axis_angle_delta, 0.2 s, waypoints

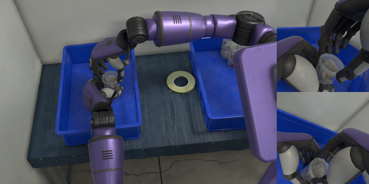R 960 -136 905, 1 1 -100, 94 35 1, 75, tips 27 28 218, 37 129 219, 7 129 219, -22 124 213, -49 128 191. L 960 -139 827, 17 -82 -55, -98 -20 0, 67, tips 26 -33 218, 37 -126 219, 7 -128 219, -22 -122 212, -48 -125 191. Camera 157 472 2017, 44 -44 -78, -76 -65 -6

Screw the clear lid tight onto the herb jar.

right position: 0.0 0.0 -0.6; rotation: -0.02 0.01 -1.00 33.3; gripper: 6.0; thumb: 0.1 1.0 -0.1; index: 0.0 -0.4 0.0; middle: 0.1 -0.4 -0.1; little: 0.0 0.0 0.0
left position: 0.0 -0.1 0.0; rotation: 0.18 0.31 0.93 0.8; gripper: 5.2; thumb: 0.1 -2.8 -0.5; index: 0.0 1.4 -0.3; middle: 0.1 0.9 -0.2; ring: 0.1 0.3 -0.1; little: 0.0 0.0 0.0
